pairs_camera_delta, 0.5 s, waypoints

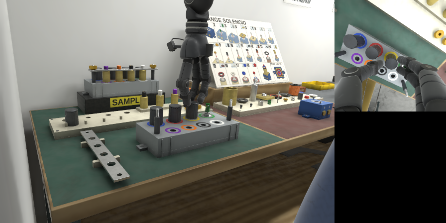R 71 -40 695, -4 96 29, 53 -22 82, 35, tips 0 -30 176, 15 28 178, -15 28 178. Base. Camera 268, 4 -96 -28

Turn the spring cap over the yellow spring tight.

position x=+2 y=+5 z=+2 rotation rx=+2.1 ry=-48.9 rz=-14.4 grip=-1 thumb thumb_x=+0 thumb_y=+0 thumb_z=+0 index index_x=+0 index_y=+0 index_z=+0 middle middle_x=+0 middle_y=-1 middle_z=+0 | base forward=+0 left=+0 turn_left=+0.0
